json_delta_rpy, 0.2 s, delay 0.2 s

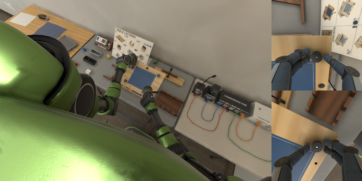R 472 122 890, 35 0 -94, -81 -50 -30, 33, tips 0 -26 146, 12 24 146, -12 24 147. L 634 361 949, 35 0 -94, 93 -9 34, 33, tips 0 26 145, 12 -24 147, -12 -24 147. Base. Camera 86 32 1792, 36 20 -91, 50 -87 0

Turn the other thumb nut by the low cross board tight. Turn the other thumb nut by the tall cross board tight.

{"right": {"position": {"x": -0.2, "y": -0.5, "z": -0.7}, "rotation": {"roll": 0.6, "pitch": 0.1, "yaw": -1.5}, "grip": 0.17, "thumb": {"thumb_x": 0.0, "thumb_y": 3.0, "thumb_z": 0.0}, "index": {"index_x": 0.0, "index_y": -2.6, "index_z": 0.0}, "middle": {"middle_x": 0.0, "middle_y": -2.0, "middle_z": 0.0}}, "left": {"rotation": {"roll": 0.7, "pitch": 0.3, "yaw": -1.6}, "grip": 0.17, "thumb": {"thumb_x": 0.0, "thumb_y": -2.5, "thumb_z": 0.0}, "index": {"index_x": 0.0, "index_y": 2.0, "index_z": 0.0}, "middle": {"middle_x": 0.0, "middle_y": 2.5, "middle_z": 0.0}}}
